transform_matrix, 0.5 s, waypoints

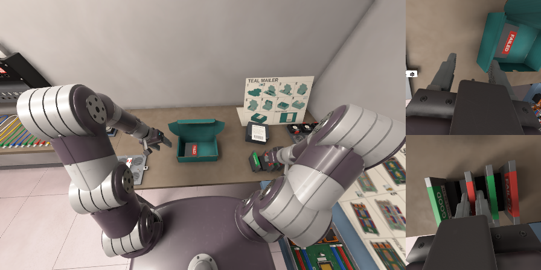R 318 -374 918, 40 0 -91, -2 -100 -1, 13. L 415 160 961, 14 -34 -93, -2 -94 34, 60. Base. Head -5 52. Camera 17 -7 1543, 61 -5 -79, -9 -100 0
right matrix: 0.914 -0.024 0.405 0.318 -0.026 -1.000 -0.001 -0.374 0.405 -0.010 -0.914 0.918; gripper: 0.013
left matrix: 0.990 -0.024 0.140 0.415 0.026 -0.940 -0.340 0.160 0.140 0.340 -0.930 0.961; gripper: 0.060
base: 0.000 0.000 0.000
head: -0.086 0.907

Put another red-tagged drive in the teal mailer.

right matrix: 0.914 -0.024 0.406 0.312 -0.025 -1.000 -0.004 -0.346 0.406 -0.007 -0.914 1.003; gripper: 0.000
left matrix: 0.990 -0.024 0.140 0.414 0.026 -0.940 -0.341 0.160 0.140 0.341 -0.930 0.961
